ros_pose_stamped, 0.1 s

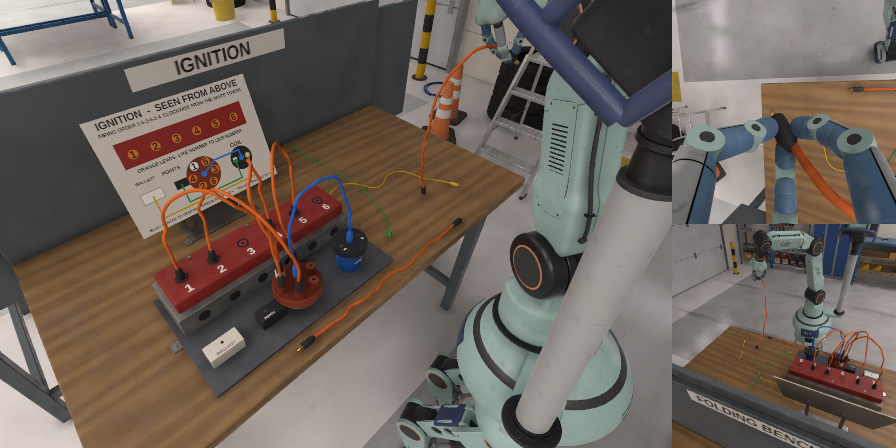R 244 -353 1317, -38 -31 -87, 61 62 -49, 12, tips 0 -14 145, 12 8 147, -11 8 147. Base. Camera 31 580 1621, 43 -58 -69, -80 -60 1
pose: {position: {x: 0.2436, y: -0.3533, z: 1.3171}, orientation: {x: -0.373, y: -0.892, z: 0.226, w: 0.119}}
gripper: {position: 0.0121}
thumb: {thumb_x: 0.0000, thumb_y: -0.0143, thumb_z: 0.1453}
index: {index_x: 0.0120, index_y: 0.0077, index_z: 0.1468}
middle: {middle_x: -0.0110, middle_y: 0.0079, middle_z: 0.1468}
base: {forward: 0.0000, left: 0.0000, turn_left: 0.000}

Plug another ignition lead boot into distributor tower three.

pose: {position: {x: 0.2376, y: -0.3051, z: 1.2907}, orientation: {x: -0.348, y: -0.911, z: 0.178, w: 0.131}}
gripper: {position: 0.0000}
thumb: {thumb_x: 0.0000, thumb_y: -0.0053, thumb_z: 0.1413}
index: {index_x: -0.0111, index_y: -0.0018, index_z: 0.1323}
middle: {middle_x: 0.0108, middle_y: -0.0008, middle_z: 0.1337}
base: {forward: 0.0002, left: -0.0001, turn_left: 0.000}
